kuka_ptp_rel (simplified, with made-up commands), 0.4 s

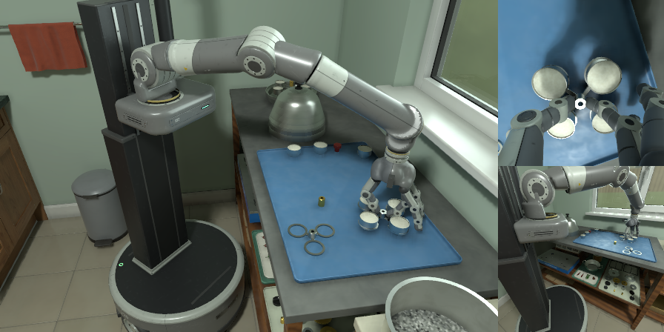R joints -4 72 25 51 -48 73 -8, 775 180 822, 0 0 -100, 97 23 0, 15, tips 0 -21 175, 30 98 175, 0 17 177, -30 97 175. Torso joints 780. Base. Camera 980 -709 1508, -52 66 -54, 79 61 -2

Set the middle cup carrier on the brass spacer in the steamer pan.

PTP_REL {A1 -0.01, A2 -3.67, A3 0.15, A4 3.50, A5 0.46, A6 0.38, A7 0.81}
GRIP(0.2)
SET_index({index_x 0.0, index_y -2.6, index_z 1.1})
